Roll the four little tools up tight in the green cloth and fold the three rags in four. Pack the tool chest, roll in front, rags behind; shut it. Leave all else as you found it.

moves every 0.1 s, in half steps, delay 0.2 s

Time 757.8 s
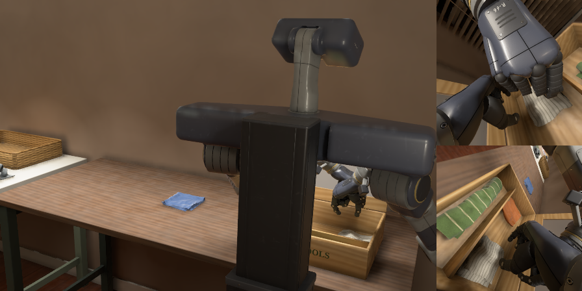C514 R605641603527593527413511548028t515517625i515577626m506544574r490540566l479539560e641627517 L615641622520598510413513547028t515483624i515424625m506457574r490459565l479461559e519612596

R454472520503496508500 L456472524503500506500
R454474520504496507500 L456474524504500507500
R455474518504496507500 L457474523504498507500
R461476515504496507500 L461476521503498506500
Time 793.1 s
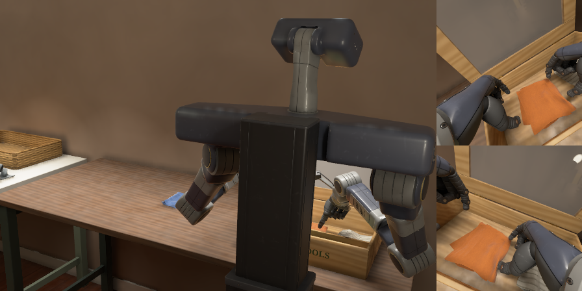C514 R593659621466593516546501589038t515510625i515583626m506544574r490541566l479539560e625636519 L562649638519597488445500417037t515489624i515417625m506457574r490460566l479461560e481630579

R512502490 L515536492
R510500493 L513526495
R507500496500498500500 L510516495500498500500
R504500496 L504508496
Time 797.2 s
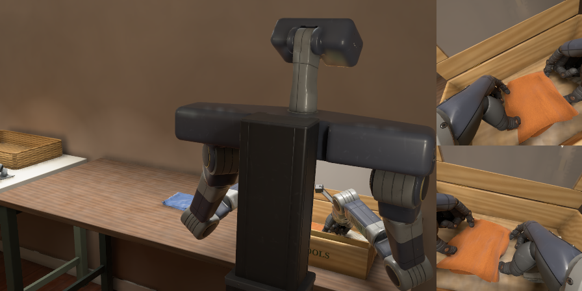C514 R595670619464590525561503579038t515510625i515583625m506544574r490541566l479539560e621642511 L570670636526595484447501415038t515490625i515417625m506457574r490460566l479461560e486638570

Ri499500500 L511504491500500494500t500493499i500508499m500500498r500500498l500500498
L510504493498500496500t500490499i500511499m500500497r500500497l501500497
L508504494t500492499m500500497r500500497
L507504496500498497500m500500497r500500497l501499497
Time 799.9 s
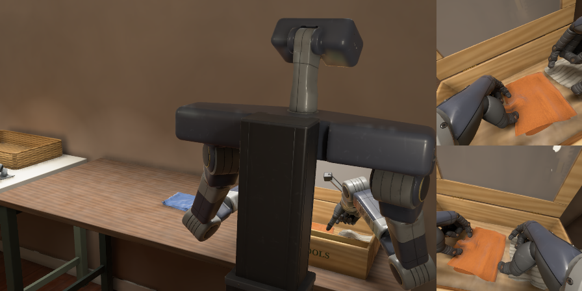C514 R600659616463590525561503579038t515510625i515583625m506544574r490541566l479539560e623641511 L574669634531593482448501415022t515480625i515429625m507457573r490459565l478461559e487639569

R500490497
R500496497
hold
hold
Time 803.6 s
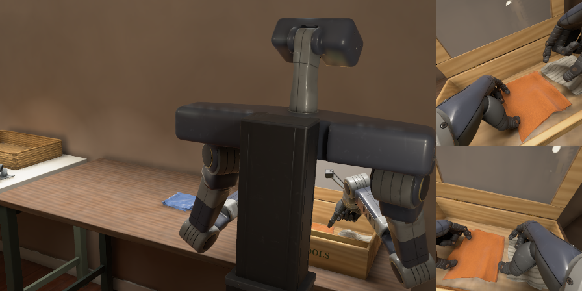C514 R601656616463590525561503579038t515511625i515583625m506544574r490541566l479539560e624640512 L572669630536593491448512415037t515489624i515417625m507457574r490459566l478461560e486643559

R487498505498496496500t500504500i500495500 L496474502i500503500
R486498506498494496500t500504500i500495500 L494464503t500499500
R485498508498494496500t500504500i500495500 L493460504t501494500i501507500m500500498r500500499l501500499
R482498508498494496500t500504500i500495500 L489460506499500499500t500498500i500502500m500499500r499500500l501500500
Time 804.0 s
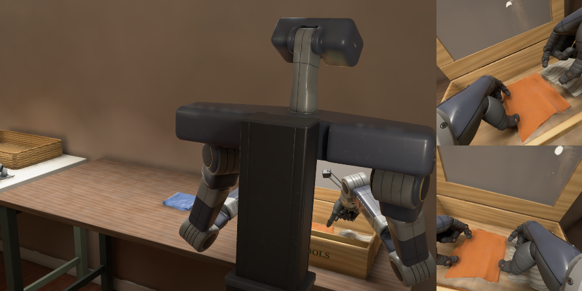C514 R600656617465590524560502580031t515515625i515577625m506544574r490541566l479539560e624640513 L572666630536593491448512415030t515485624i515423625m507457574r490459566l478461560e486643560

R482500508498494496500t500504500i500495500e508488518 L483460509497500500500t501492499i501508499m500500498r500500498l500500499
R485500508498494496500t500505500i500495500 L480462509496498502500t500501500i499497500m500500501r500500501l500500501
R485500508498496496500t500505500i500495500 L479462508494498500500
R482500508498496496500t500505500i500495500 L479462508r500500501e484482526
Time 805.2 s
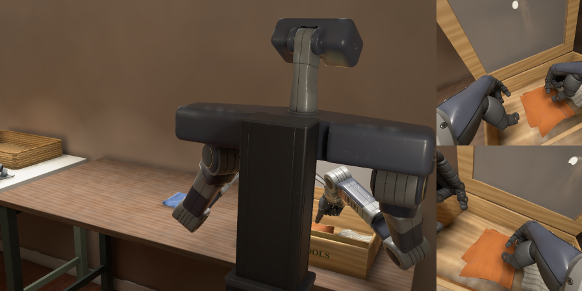C514 R588657623472595515549501587004t515533625i516558626m506544574r490541566l479539560e624634524 L559642638536592485450505413027t515482624i515424625m507457574r490459566l479461560e479634573

R485502505498494496500t500506500i501494500 L464488518499498499500
R486504506498496496500t500506499i500496499 L465488517499500499500
R486506506i500495499 L464486518499500499500e482484508
R487508505500498500500t500506498i500496498m500500499r500500499l500501498 L464486518499498499500
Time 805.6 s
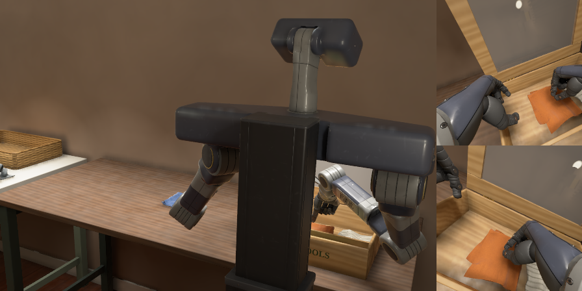C514 R585658625474596512546501589000t515539625i517552626m506544574r490541566l479539560e623632528 L552639642538591484452505413027t515482624i515424625m507457574r490459566l479461560e477632574

R489510503500498500500m500500498r500500498 L464488518499498499500
R490512502t501506498i501495498m500500497r500500497l500500498 L465488517
R490512502m500500497r500500497l500500498 L465486517499498499500
R490514502m500500497l500500498 L465486517
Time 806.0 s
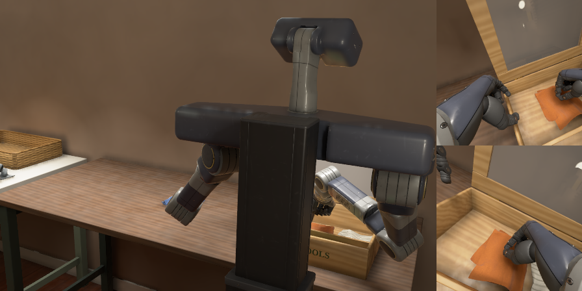C514 R582660627475596512545501589000t515541624i517552625m506544572r490541564l479539558e621631530 L543637647539591483453504412027t515482624i515424625m507457574r490459566l479461560e473629575

R492514503i501495499r500501498l500501498 L464486518
R493514502m500500498 L464486518499500499500
R494516500 L464488518
R494516500t500504498 L465488517499498499500
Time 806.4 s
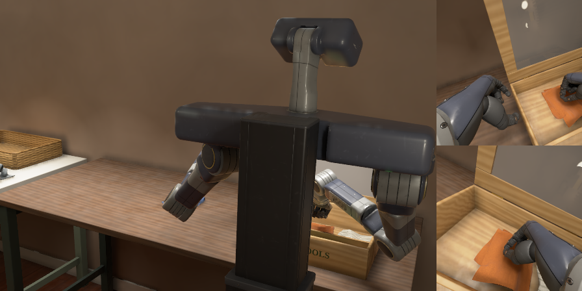C514 R580663628475596512545501589000t515541624i517552626m506544569r490541561l479540556e620631530 L536634651540590483453504412027t515482624i515424625m507457574r490459566l479461560e471627576

R497516500 L465486517
R500516497 L465486517499498499500e486480512
R500516497 L468488517
R501514499 L472490512
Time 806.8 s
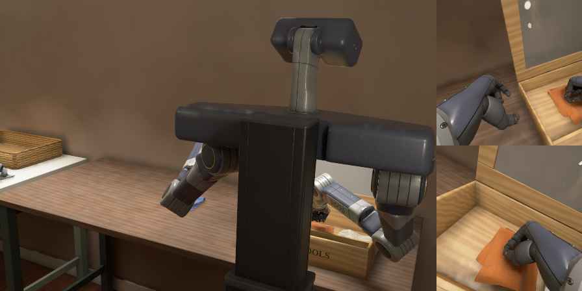C514 R579667628475596512545501589000t515540624i517551626m506544568r490541561l479540555e618631530 L528632656541590482454503411027t515482624i515424625m507457574r490459566l479461560e469624578

R503510497i501497499 L480492509500498500500
R501506496i501495498 L487494505
Rt501511497i502489496 L494494500
Rt502517494i503484493m500500499r499500498l500500498 L499496499
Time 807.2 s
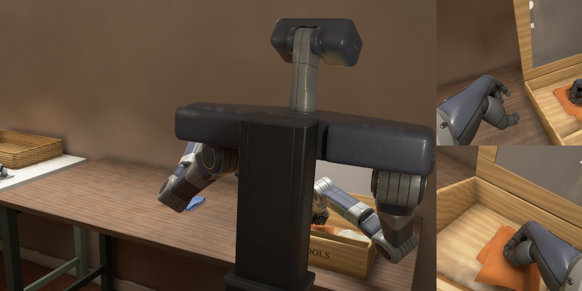C514 R579670628475596512545501589000t515540624i518551625m506544568r490541561l479540555e618632530 L522630659541589482455503411027t515482624i515424625m507457574r490459566l479461560e467621580

Rt502519493i502483492m500500497r499500497
Rl500501498
Rt502519493i503482492m500500497r500501498l501501498
Ri503482492m500501498r500501498
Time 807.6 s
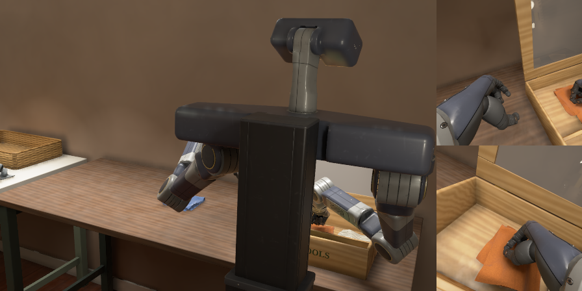C514 R579670628475596512545501589000t515541624i517549625m506544566r490541559l478540554e618632529 L522630659541589482455503411027t515482624i515424625m507457574r490459566l479461560e467621580

Rm500501498l500501498 L503500497
Rr500501498
hold
hold
R499502501
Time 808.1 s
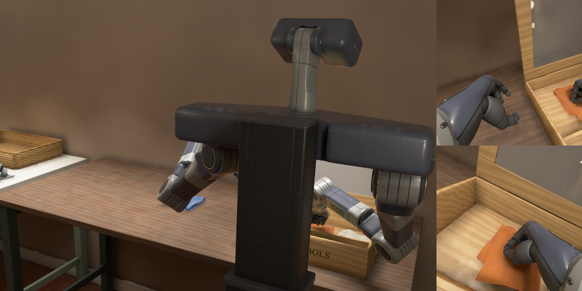C514 R579670628475596512545501589000t514542624i517550625m506545563r490542556l478542551e618632529 L522630659541589482455503411027t515482624i515424625m507457574r490459566l479461560e467621580

R494502503
R487502505e498490514
R482502508
R476502511
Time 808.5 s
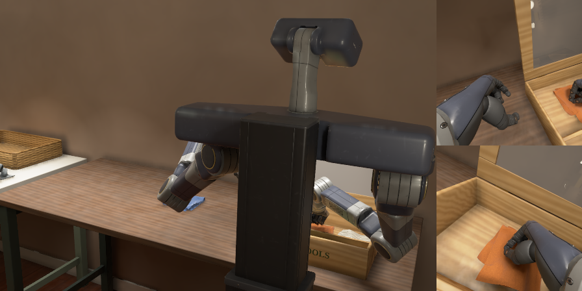C514 R578670629475596512545501589000t513542624i517550625m506545563r490543556l478542551e618632530 L522630659541589482455503411027t515482624i515424625m507457574r490459566l479461560e467621580

R475502509
R475502509
R476502511
R475502512
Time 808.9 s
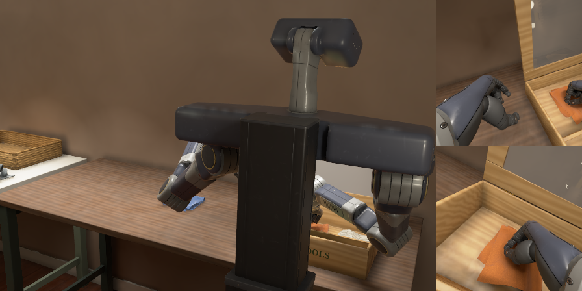C514 R573670632475596512545501589000t513542624i517550625m506545563r490543556l478542551e616629534 L522630659541589482455503411027t515482624i515424625m507457574r490459566l479461560e467621580

R473502511 L503498497
R475502509
R475502509
R476502511
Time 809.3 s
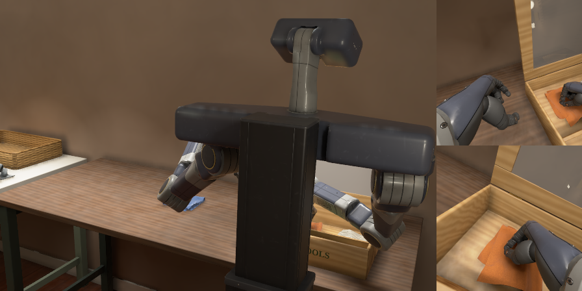C514 R568670635475596512545501589000t513542624i517550625m506545563r490543556l478542551e612627538 L522630659541589482455503411027t515482624i515424625m507457574r490459566l479461560e467621580

R476502511 L500498497
R475502509
R475502509
R478502509
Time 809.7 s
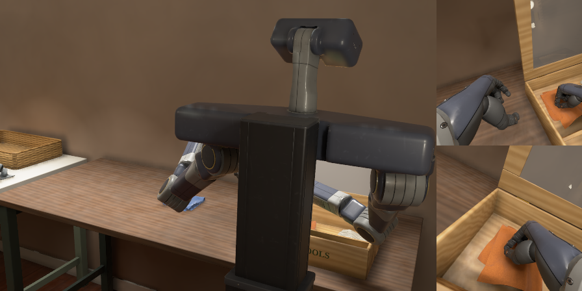C514 R563670638475596512545501589000t513542624i517550625m506545563r490543556l478542551e608625541 L522630659541589482455503411027t515482624i515424625m507457574r490459566l479461560e467621580

R480502506
R485502505
R489502503
hold
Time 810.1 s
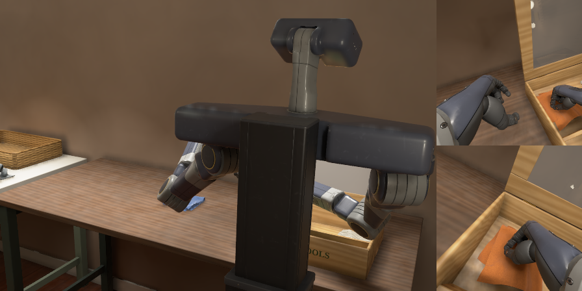C514 R558670640475596512545501589000t513542624i517550625m506545563r490543556l478542551e604622544 L522630659541589482455503411027t515482624i515424625m507457574r490459566l479461560e467621580

hold
hold
R498490496t504513495i503485494r500500501l500500501 L501498499
R500478497t503498499i500501499m500499504r500499504l501498502 L503498500
R503462497t502480501i499518501m500500506r500498508l501499504 L504498501
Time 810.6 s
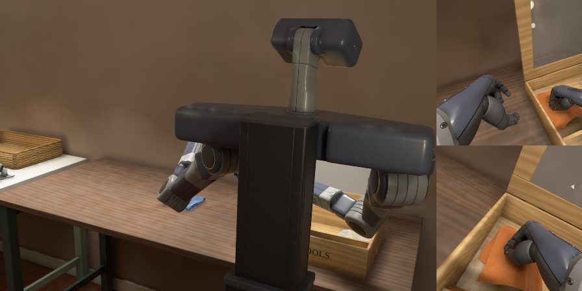C514 R558670641475596512545501589000t513542624i517550625m506545563r490543556l478542551e603621544 L522630659541589482455503411027t515482624i515424625m507457574r490459566l479461560e467621580

R504450496501500501500t502480501i498524501m500498508r500499505l501498504e512486508 L503498503
R504442496503500503500t501480500i499519500m500500506l500499503e514486508 L503498503500500500500
R504440496504500507500t500490500i499512499m500500505r500500502e514490505 L504498501
R503442497503500508500m500500502l500500502e511494502 L504498504
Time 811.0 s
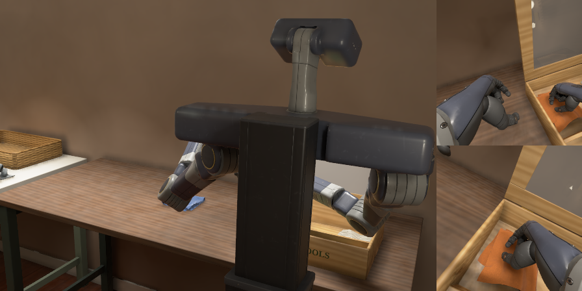C514 R558664640475596512545501589005t515532624i516559626m506544568r490541561l478541554e604620545 L522630660541589482455502411027t515482624i515424625m507457574r490459566l479461560e467620580

R504440498504500507500m500500502r500500502e511492505 L504498504
R504440498504500507500r500500502e511490505 L504498504
R507440501506500508500l500500502e511488505 L503496503
R509442505506500508500e510486507 L503496503
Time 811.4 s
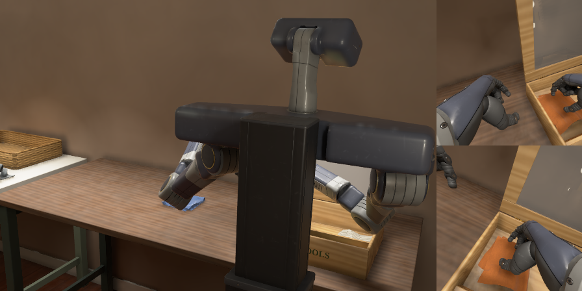C514 R558650640470594515545500589028t515518625i515576625m506543574r490541564l478540557e608619546 L523630661541589482455502411027t515482624i515424625m507457574r490459566l479461560e468620582

R509444508506500508500r500499501 L504498501
R509450511506500508500l501500501 L503498503
R509458511506500508500 L503498503
R507468510 L504498501
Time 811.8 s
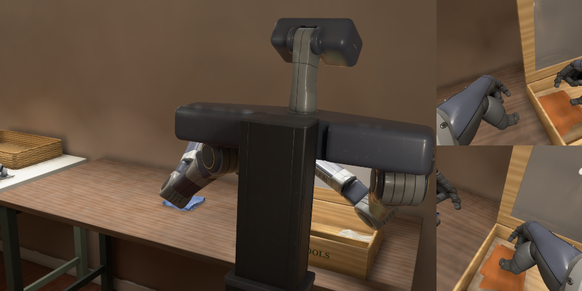C514 R560637642464591519545499589028t515517625i515576625m506544574r490541566l478540559e610616547 L524630662541589482455502411027t515482624i515424625m507457574r490459566l479461560e468619582

R506476505503500503500
hold
R501494496501500501500
R501498496
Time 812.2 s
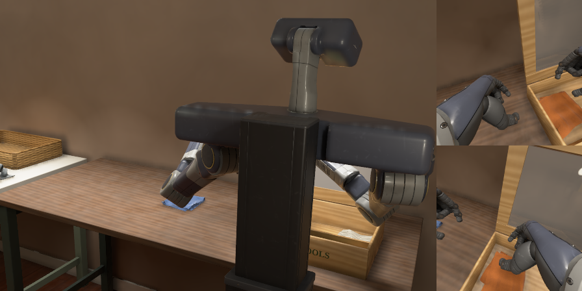C514 R561630645461589522545498589028t515517625i515576625m506544574r490540566l479540560e611614548 L524630663541589482455502411027t515482624i515424625m507457574r490459566l479461560e468618583

hold
hold
hold
B500502500
R500498497 B500507500
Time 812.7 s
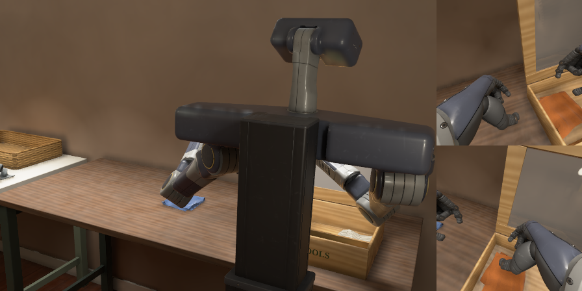C514 R561630645460589522545498589028t515517625i515576625m506544574r490540566l479540560e611614548 L524630663541589482455502411027t515482624i515424625m507457574r490459566l479461560e468618583

B501514500
B501522500
B502529500
B502536500
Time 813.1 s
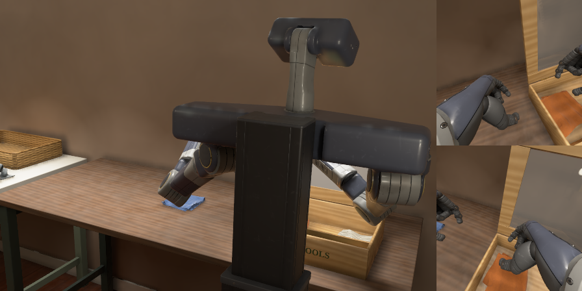C514 R558630646460589522545498589028t515517625i515576625m506544574r490540566l479540560e608614549 L521629665541589482455502411027t515482624i515424625m507457574r490459566l479461560e466618585

L497500500 B502542500
B502547500
B502552500
B503556500
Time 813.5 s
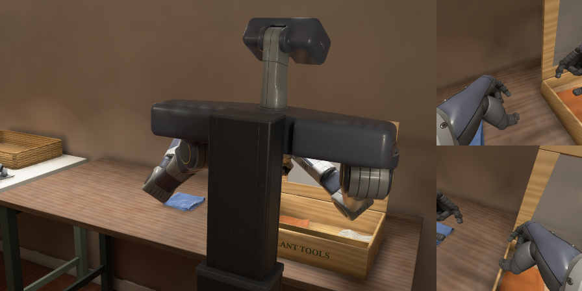C514 R543630655460589522545498589028t515517625i515576625m506544574r490540566l479540560e595614557 L507630674541589482455502411027t515482624i515424625m507457574r490459566l479461560e453618592

B503559500
B503560500
B503561500
B503562500
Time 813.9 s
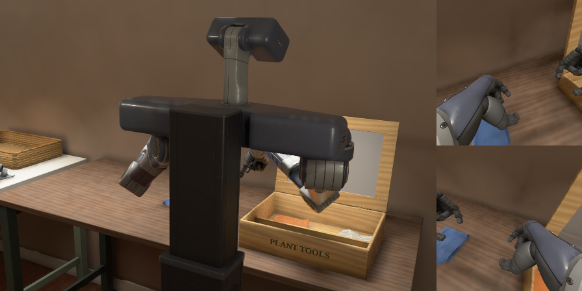C514 R524630666460589522545498589028t515517625i515576625m506544574r490540566l479540560e574614569 L488630684541589482455502411027t515482624i515424625m507457574r490459566l479461560e432618604

B503562500
B503560500
B503557500
B503553500
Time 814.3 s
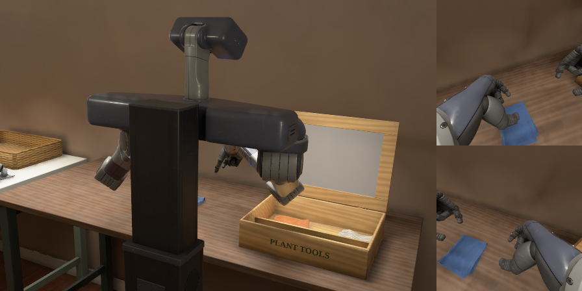C514 R498630681460589522545498589028t515517625i515576625m506544574r490540566l479540560e551614582 L461630699541589482455502411027t515482624i515424625m507457574r490459566l479461560e408618617

B503549500
B502544500
B502538500
B501532500
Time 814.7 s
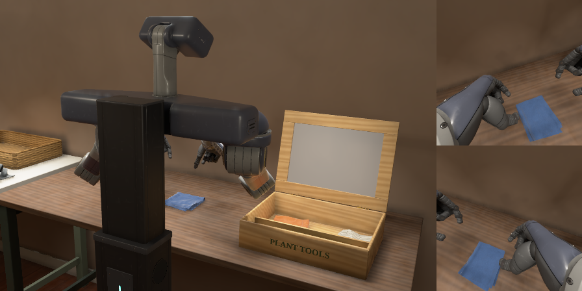C514 R478630692460589522545498589028t515517625i515576625m506544574r490540566l479540560e530614594 L441630711541589482455502411027t515482624i515424625m507457574r490459566l479461560e388618629

B501526500
B501518500
B501510500
hold
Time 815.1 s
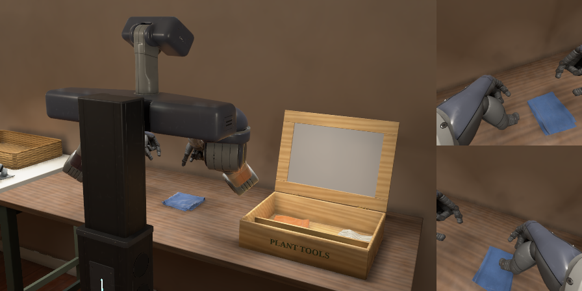C514 R467630699460589522545498589028t515517625i515576625m506544574r490540566l479540560e518614601 L430630717541589482455502411027t515482624i515424625m507457574r490459566l479461560e375618636

hold
hold
hold
hold
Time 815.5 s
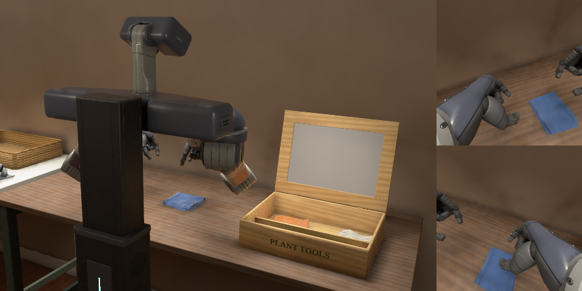C514 R466630699460589522545498589028t515517625i515576625m506544574r490540566l479540560e516614602 L429630718541589482455502411027t515482624i515424625m507457574r490459566l479461560e373618638

hold
hold
hold
R504506496 L510504493
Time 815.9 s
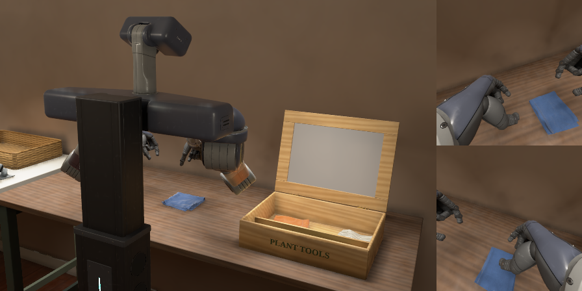C514 R465630699460589522545498589028t515517625i515576625m506544574r490540566l479540560e515614602 L429630718541589482455502411027t515482624i515424625m507457574r490459566l479461560e373618638

R507516496 L517512491
R511524497 L525520488
R515530495 L531526488
R517534494 L536532485
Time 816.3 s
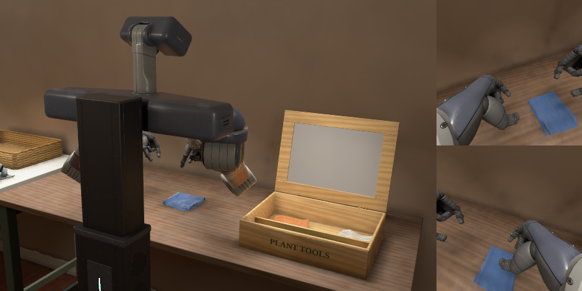C514 R466632699460589522545498589028t515517625i515576625m506544574r490540566l479540560e516615602 L431632717541589482455502411027t515482624i515424625m507457574r490459566l479461560e374620637

R517538494 L539532485499500501500
R515538495499500501500 L540532483
R517540497 L539534482
R517538497 L538534483500500500500
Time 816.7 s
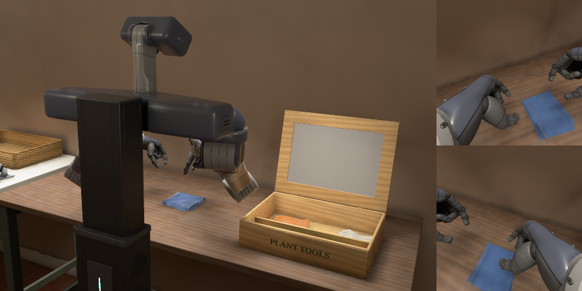C514 R470640699460589522545498589028t515517625i515576625m506544574r490540566l479540560e517619599 L439639714541589481455501411027t515482624i515424625m507457574r490459566l479461560e377624635

R517538494 L539534485
R514538494 L539534485
R513540495 L538534483e511510494
R510542495 L533536485499500501500
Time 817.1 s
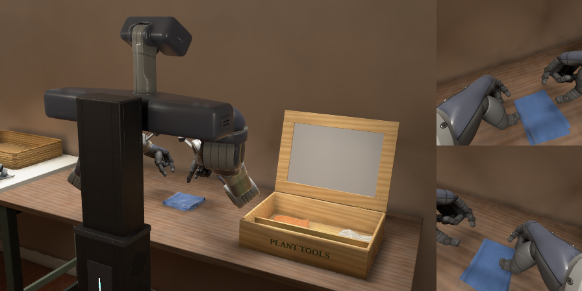C514 R473648698460589521545499589028t515517625i515576625m506544574r490540566l479540560e518623595 L446646711541589481455501411027t515482624i515424625m507457574r490459566l479461560e380628633

R506542497 L529540486
R503542497500500500500 L524546487
R503540497e500504497 L518548490
R503540497 L514548491
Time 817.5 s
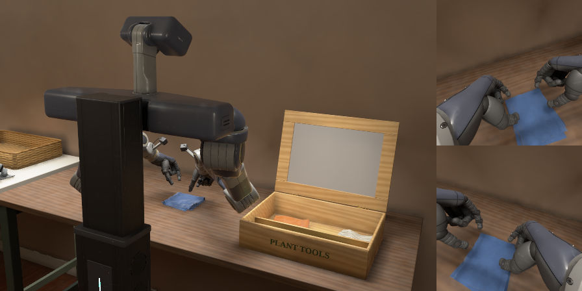C514 R475658698460589521545499589028t515518625i515576625m506544574r490540566l479540560e518626593 L454656708540589480455500411027t515482624i515424625m507457574r490459566l479461560e383631631

R503540497500500500500 L511548494
R501538496 L508546494
R501532496 L504540496
R500522497 L500530497
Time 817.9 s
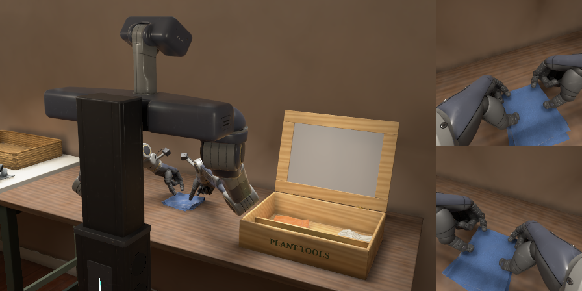C514 R475668698460589521545499589028t515518625i515576625m506544574r490540566l479540560e517627591 L457667707540589480455500411027t515482624i515424625m507457574r490459566l479461560e386634627

R500514497 L500518497
R500506497 L500508497
hold
hold
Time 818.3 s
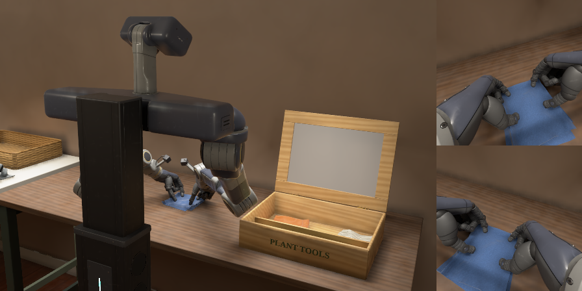C514 R475672698460589521545499589028t515517625i515576625m506544574r490540566l479540560e516628591 L457672707540589480455500411027t515482624i515424625m507457574r490459566l479461560e387636626

hold
R501504499496500502500t499499499
R501504499494500503500 Lt499501501
R501504499496500502500
hold
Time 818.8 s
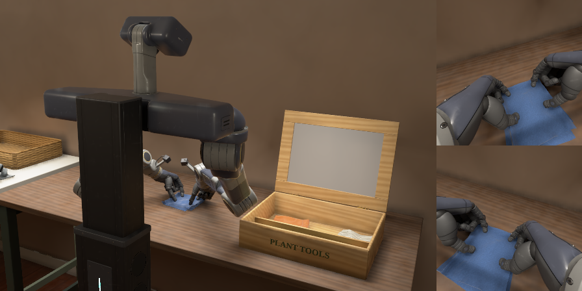C514 R475672698459589520545500589028t515518624i515576625m506544574r490540566l479540560e516628591 L457672707540589480455501411027t516482624i515424625m507457574r490459566l479461560e387636626

Ri500500501 Li500499500
Rt500501501
Rt500504501i500496501 Lt499495500i500503501
Ri500494500 Li500504500
Rt500505500i500493500 Lt499494500i500505500
Rt500505500i500492499 Lt499494499i500507499
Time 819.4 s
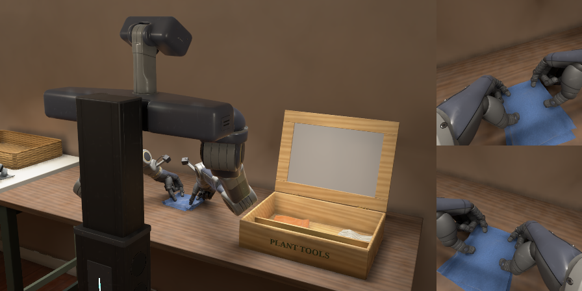C514 R475672698459589519545502589027t515518624i515575626m506544574r490540566l479540560e516627592 L457672707540589480455500411026t516482625i515424625m507457574r490459566l479461560e387636626

Rt500505499i500492499 Lt499494499i500505500
Rt500505500i500493500 Lt499494499i500505500
Rt500505500i500495500 Li500504500
Ri500494500 Lt499496500i500505500
